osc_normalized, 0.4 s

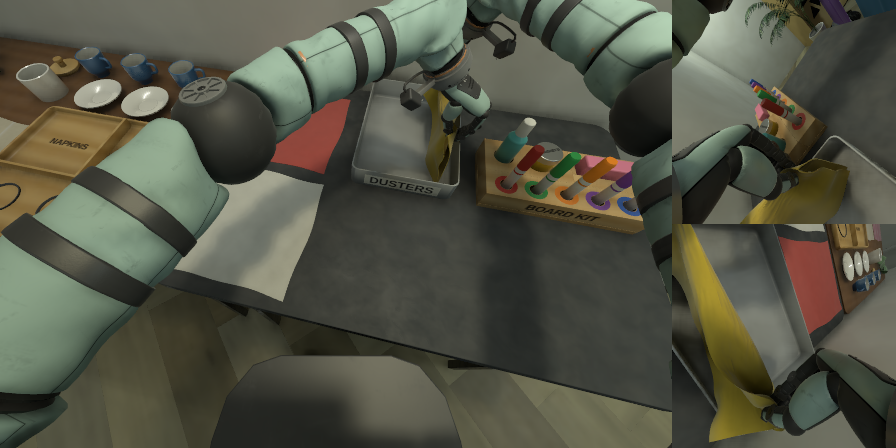R 735 -235 110, 31 -45 -83, 21 89 -41, 1, tips 14 21 104, 17 33 102, 4 36 104. L 558 -212 116, 15 -3 -99, 23 97 0, 0, tips 12 -34 103, 17 -46 105, 4 -45 104. Base. Head 0 49. Camera 183 -2 468, 48 0 -88, 0 -100 0

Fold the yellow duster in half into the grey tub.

[0.031, 0.148, -0.063, 0.046, -0.036, 0.014, 1.00, 0.000, 0.000, 0.000, 0.000, 0.000, 0.000, 0.000, 0.000, 0.000, 0.035, 0.147, -0.055, 0.002, 0.014, -0.001, 1.00, 0.000, 0.000, 0.000, 0.000, 0.000, 0.000, 0.000, 0.000, 0.000, 0.000, 0.000, 0.000, 0.000, 0.000]
